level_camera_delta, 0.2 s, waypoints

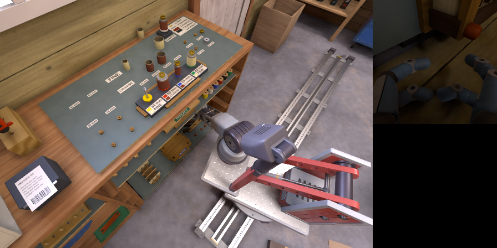R -266 1331 902, -77 61 -20, -43 -72 -54, 55, tips 19 -14 136, 18 57 147, -18 11 108, -18 -11 108. Base. Camera 1444, 1 87 49, 100 -1 0

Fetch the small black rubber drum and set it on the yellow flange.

R494530504514501480500t500500500i500499500m500500500r500500500 B500500500
